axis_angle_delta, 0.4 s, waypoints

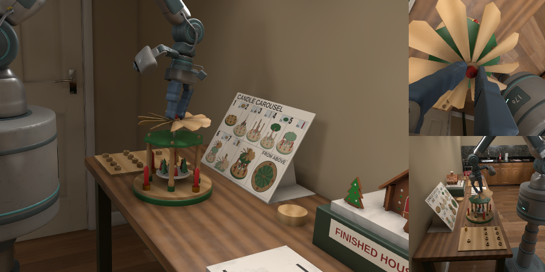R 487 -123 230, -24 -5 -97, -95 -18 24, 21. Base. Camera -234 -1080 481, 64 72 -25, 75 -66 5

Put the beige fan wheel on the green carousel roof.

position: -0.1 0.0 -1.1; rotation: 0.38 -0.72 -0.58 0.2; gripper: 1.5
base: 0.0 0.0 0.0
